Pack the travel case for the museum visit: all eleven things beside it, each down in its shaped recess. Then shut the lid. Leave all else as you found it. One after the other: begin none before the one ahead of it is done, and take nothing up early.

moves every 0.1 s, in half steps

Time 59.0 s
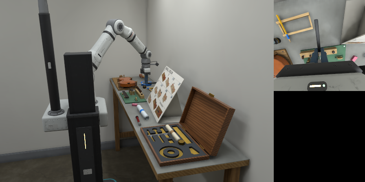C516 R513619699502600500514500401009e461507644

R419498426500528498500
R424498421498526500500
R434500415498526500500
R448500406498528500500
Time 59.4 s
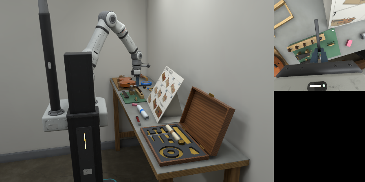C516 R497619682503600500493500400009e450496634

R460498398498528500500
R477498393498526498500
R492500392498524498500
R508500393498524500500
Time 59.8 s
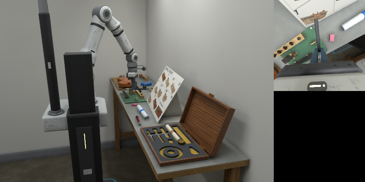C516 R491619659505600499473500404009e445489621

R518498393498526500500
R526498393498526500500
R528500393496524497500
R528500393496524497500
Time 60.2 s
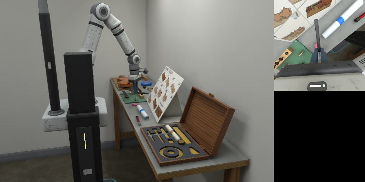C516 R494619639504600498457500410009e444486611

R530498394496526497500
R530498394496526499500
R530500394496524499500
R530500394496524497500
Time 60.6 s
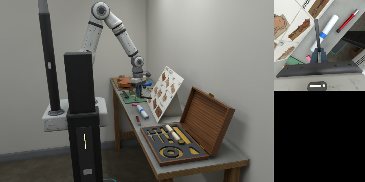C516 R501619613505600495439499421009e446485602

R530500392496526497500
R530500392498526498500
R530500392498524500500
R532498392496524499500
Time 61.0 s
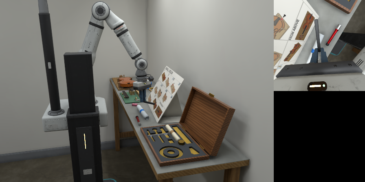C516 R506619590505600494425499434009e449486594

R530498392496526497500
R530500394496526497500
R530500392496524499500
R532500392496524499500
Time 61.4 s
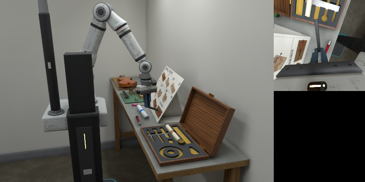C516 R512619566504600491414499449009e453488585

R532500392498526498500
R530500392498526498500
R530500392496524499500
R530508392496524499500
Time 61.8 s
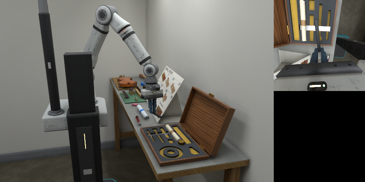C516 R518619543504599490406500466009e459493575

R529520400498524500500
R522546425498516500500
R513566456
R506564481
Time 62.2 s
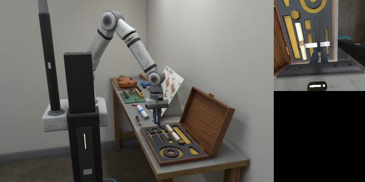C516 R522628527502599489402500478009e467501564

R503548495498500498500
R502526498
R502508500
hold
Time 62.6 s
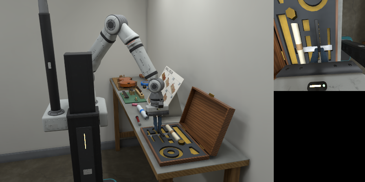C516 R522635526503599488402501478009e471504562

hold
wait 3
R500510502
R499520504
R500522502
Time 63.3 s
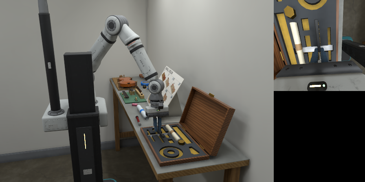C516 R522637526503599488402501478009e472505561

R500518502502500500500
R498514502507500504500
R500512502513500505500
R500508500516500503500
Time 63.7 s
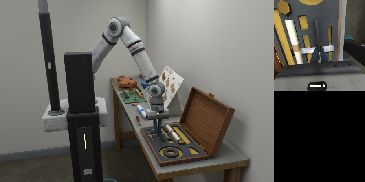C516 R522641527501600493402500478009e474508559

R500506500514500503500
R500504500508500502500
hold
hold
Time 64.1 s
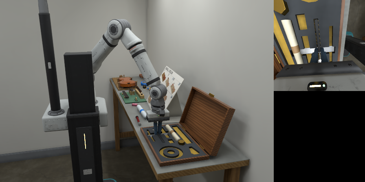C516 R522642527500600500402500478009e475510557

hold
R500498500500500500510
R500498500500500500506
hold
R500500500
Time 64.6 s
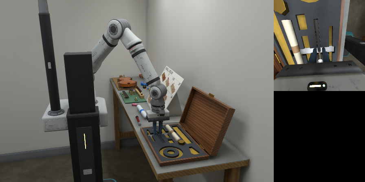C516 R522641527500600500402500478015e474509557

hold
hold
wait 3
R500472500
R499442504500500500507
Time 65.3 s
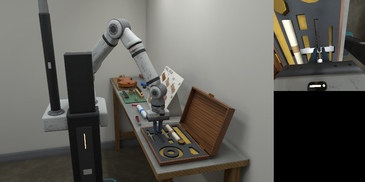C516 R522641527500600500402500478015e473508557

R496418518500498500500
R494414538500496500500
R490436567500488500500
R485466593500480500500
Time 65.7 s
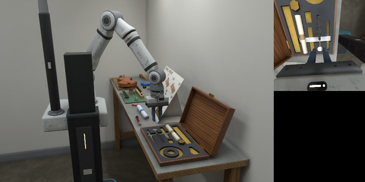C516 R521624532500600500403500476022e464498566

R482488607502476500500
R480496608502474500500
R480500608500474500500
R482500609500476500500
